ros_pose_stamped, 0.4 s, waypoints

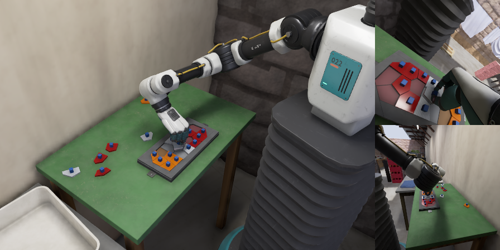R 301 -377 907, -1 3 -100, -27 96 3, 2, tips 15 34 124, 16 57 125, 7 45 64, -10 42 57, -22 41 52. Base. Camera 825 344 1726, -47 -61 -64, -81 59 3
pose: {position: {x: 0.3010, y: -0.3767, z: 0.9069}, orientation: {x: 0.137, y: -0.990, z: -0.015, w: 0.003}}
gripper: {position: 0.0018}
thumb: {thumb_x: 0.0151, thumb_y: 0.0341, thumb_z: 0.1243}
index: {index_x: 0.0159, index_y: 0.0572, index_z: 0.1255}
middle: {middle_x: 0.0067, middle_y: 0.0447, middle_z: 0.0642}
ring: {ring_x: -0.0100, ring_y: 0.0415, ring_z: 0.0575}
little: {little_x: -0.0218, little_y: 0.0412, little_z: 0.0519}
base: {forward: 0.0000, left: 0.0000, turn_left: 0.000}

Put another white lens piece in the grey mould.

pose: {position: {x: 0.3018, y: -0.3767, z: 0.9050}, orientation: {x: 0.134, y: -0.991, z: -0.016, w: 0.002}}
gripper: {position: 0.0000}
thumb: {thumb_x: 0.0159, thumb_y: 0.0410, thumb_z: 0.1225}
index: {index_x: 0.0177, index_y: 0.0507, index_z: 0.1238}
middle: {middle_x: 0.0066, middle_y: 0.0446, middle_z: 0.0640}
ring: {ring_x: -0.0095, ring_y: 0.0401, ring_z: 0.0587}
little: {little_x: -0.0212, little_y: 0.0403, little_z: 0.0524}
base: {forward: -0.0001, left: 0.0000, turn_left: 0.000}
